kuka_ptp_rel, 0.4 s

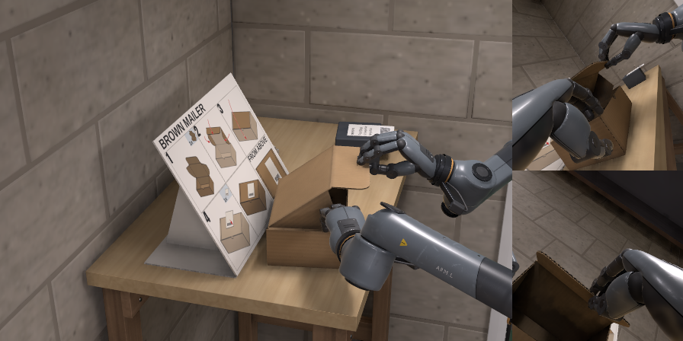R joints 3 43 -44 114 -89 -54 110, 533 -120 166, 96 -3 -27, 27 7 96, 0, tips 17 38 123, 24 54 125, 6 53 124, -13 50 121. L joints 27 41 -28 97 111 -48 -60, 570 28 73, 12 -64 -76, -22 73 -65, 42, tips 17 -18 123, 26 -75 124, 6 -78 124, -15 -77 121. Torso joints 668. Base. Camera 598 1235 773, 10 -90 -42, -99 -10 -2

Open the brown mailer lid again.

R: PTP_REL {A1 3.71, A2 -0.06, A3 2.36, A4 1.77, A5 8.09, A6 3.43, A7 -6.02}
R: SET_thumb({thumb_x 0.0, thumb_y 1.0, thumb_z -1.0})
R: SET_middle({middle_x 0.0, middle_y -1.0, middle_z 0.0})
L: PTP_REL {A1 0.08, A2 -0.05, A3 -0.05, A4 -0.03, A5 -0.05, A6 0.03, A7 0.08}
L: GRIP(42.1)
L: SET_middle({middle_x 0.0, middle_y 1.8, middle_z 0.6})
